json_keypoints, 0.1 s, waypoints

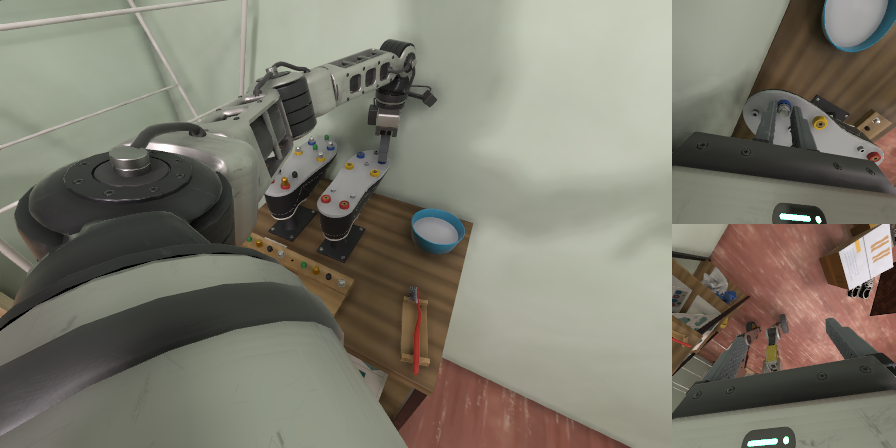R 379 -270 263, 0 0 -100, 0 -100 0, 110. L 513 529 178, 0 0 -100, -69 -73 0, 20. Base. Head 58 44. Camera 84 70 530, 38 61 -70, 85 -53 0
{"right": {"points": [379.0, -270.3, 382.6, 379.0, -205.2, 262.6, 379.0, -335.2, 262.6]}, "left": {"points": [513.0, 529.1, 298.2, 499.2, 514.8, 178.1, 526.9, 544.1, 178.2]}, "base": [0.0, 0.0, 0.000], "head": [1.010, 0.768]}

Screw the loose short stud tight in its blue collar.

{"right": {"points": [379.7, -269.4, 381.8, 379.7, -204.4, 261.8, 379.7, -334.4, 261.8]}, "left": {"points": [512.9, 529.4, 298.7, 505.9, 522.3, 178.7, 520.0, 536.9, 178.8]}, "base": [0.2, 0.1, 0.001], "head": [1.021, 0.762]}
